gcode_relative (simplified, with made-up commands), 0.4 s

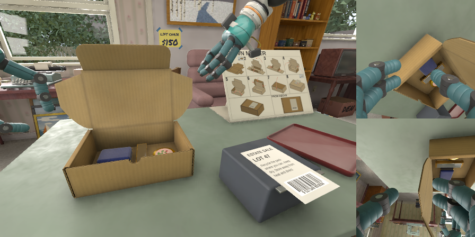R 592 -206 207, 19 61 -77, -98 15 -12, 43, tips 0 -30 145, 12 29 147, -12 29 147. L 518 170 144, 15 -42 -89, 68 -61 40, 37, tips 0 28 145, 12 -26 146, -12 -26 146. Base. Camera 193 -24 248, 89 -24 -39, -26 -97 0

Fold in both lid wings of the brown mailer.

T1 G91 G1 X26.7 Y4.8 Z-37.4 A3.2 B6.4 C-4.5 S42.7
T2 G91 G1 X27.0 Y23.6 Z14.9 A-11.4 B15.3 C26.0 S42.4
T2 M100 (thumb) 0.0 2.2 0.1
T2 M100 (index) 0.0 -2.6 0.1
T2 M100 (middle) 0.0 -2.7 0.1
